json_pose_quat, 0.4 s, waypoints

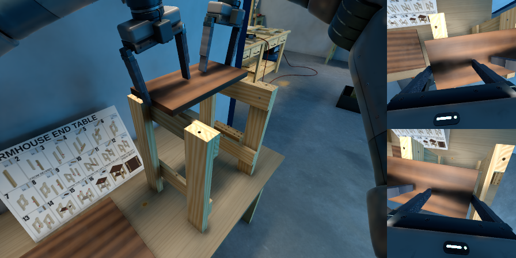R 695 -286 530, -10 19 -98, 48 -85 -21, 128. L 596 -105 530, 10 -16 -98, 48 -85 19, 128. Base. Head -18 37. Camera 141 -29 744, 75 -24 -61, -31 -95 0
{"right": {"position": [0.695, -0.286, 0.530], "rotation": [0.104, -0.962, -0.252, 0.025], "gripper": 0.128}, "left": {"position": [0.596, -0.105, 0.530], "rotation": [0.092, 0.962, 0.254, 0.027], "gripper": 0.128}, "base": [0.000, 0.000, 0.000], "head": [-0.312, 0.654]}

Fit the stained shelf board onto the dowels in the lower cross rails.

{"right": {"position": [0.717, -0.325, 0.515], "rotation": [0.124, -0.957, -0.260, 0.029]}, "left": {"position": [0.627, -0.165, 0.515], "rotation": [0.120, 0.957, 0.261, 0.040]}, "head": [-0.310, 0.655]}
